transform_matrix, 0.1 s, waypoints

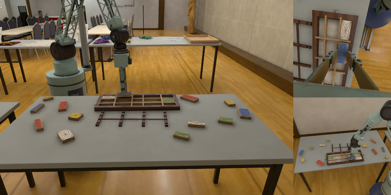R 625 94 72, 6 -1 -100, -72 69 -5, 43. Base. Camera 1622 -699 585, -65 65 -41, 71 71 0
matrix: -0.694 -0.718 0.062 0.625 -0.720 0.694 -0.013 0.094 -0.033 -0.054 -0.998 0.072; gripper: 0.043
base: 0.000 0.000 0.000

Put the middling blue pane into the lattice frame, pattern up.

matrix: -0.689 -0.722 0.065 0.625 -0.725 0.689 -0.018 0.094 -0.032 -0.059 -0.998 0.066; gripper: 0.033
base: 0.000 0.000 -0.001
